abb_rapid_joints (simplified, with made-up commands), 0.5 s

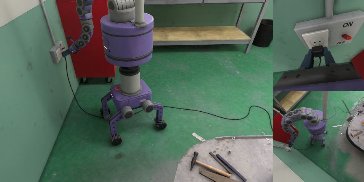R joints 73 33 -7 22 147 21 -6, 443 -453 181, 80 -32 -51, -37 -93 1, 35. Torso joints 67. Base. Camera 387 1138 906, -28 -73 -62, -93 37 -2
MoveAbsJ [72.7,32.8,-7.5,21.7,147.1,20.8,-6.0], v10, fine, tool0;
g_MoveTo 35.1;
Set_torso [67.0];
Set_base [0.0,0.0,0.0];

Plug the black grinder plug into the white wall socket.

MoveAbsJ [71.1,33.0,-7.5,20.9,148.4,20.1,-4.5], v40, fine, tool0;
g_MoveTo 25.5;
Set_base [0.2,0.1,0.0];
